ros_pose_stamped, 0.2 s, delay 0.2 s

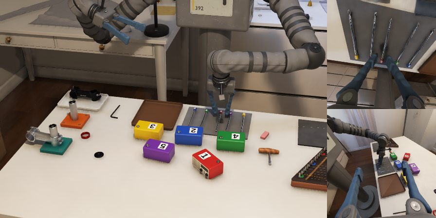R 383 -240 329, 12 92 -36, 99 -12 4, 124. L 392 106 39, -25 -1 -97, 5 -100 0, 30. Camera 1902 357 1002, -81 -26 -53, -29 96 -4
right_pose: {position: {x: 0.3827, y: -0.2404, z: 0.3286}, orientation: {x: -0.610, y: -0.556, z: -0.432, w: 0.363}}
right_gripper: {position: 0.1240}
left_pose: {position: {x: 0.3918, y: 0.1062, z: 0.0394}, orientation: {x: 0.992, y: 0.023, z: -0.124, w: 0.003}}
left_gripper: {position: 0.0295}

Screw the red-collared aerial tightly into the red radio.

left_pose: {position: {x: 0.3823, y: 0.1035, z: 0.0321}, orientation: {x: 0.992, y: 0.023, z: -0.124, w: 0.003}}
left_gripper: {position: 0.0185}
